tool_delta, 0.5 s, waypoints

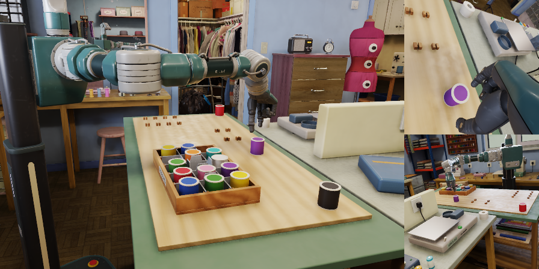R 177 254 952, -1 100 -1, 51 1 86, 40, tips 15 9 124, 15 84 125, 6 44 74, -10 40 66, -22 39 60. Base. Camera 369, 0 29 96, 100 -1 0

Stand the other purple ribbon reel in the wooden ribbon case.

R499529512499500500501t500500500i500500500m500500499r500500500l500500500 B500500500
